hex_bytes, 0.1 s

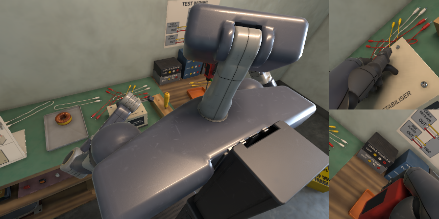R 278 468 743, 0 100 0, -49 0 87, 36, tips 16 13 124, 21 64 127, 4 64 127, -12 55 122, -28 56 109. L -143 680 588, -2 100 4, 42 4 -91, 0, tips 64 -96 80, 22 -66 96, 4 -67 102, -13 -62 97, -32 -98 105. Base. Camera 789, 6 73 68, 100 -8 0

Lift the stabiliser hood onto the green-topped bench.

800800800800800800C868008008008008008008008008008008008008008008007FC81E7C97847F4813FFF8008008008008008008008008008008008008047D07E8800800800
